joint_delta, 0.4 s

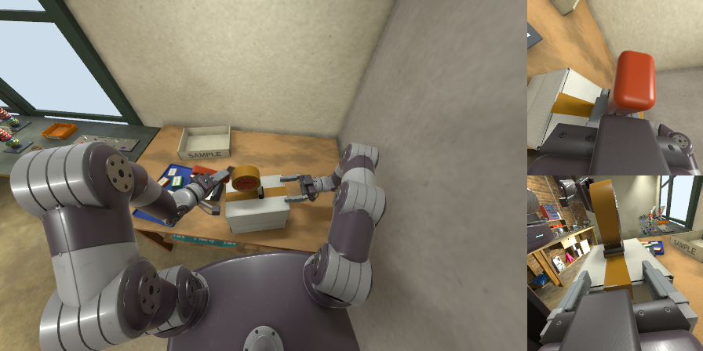R joints 28 64 20 82 -117 -94 12, 418 -157 208, 1 100 -4, 100 -1 0, 94. L joints 7 -4 45 127 -50 -60 74, 428 88 336, 73 -57 -37, -1 -55 83, 26. Torso joints 788. Base. Camera 13 -10 866, 60 -8 -80, -13 -99 0

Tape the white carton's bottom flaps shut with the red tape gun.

R499499501500499512498500 L668540464475327496523474 B500500500
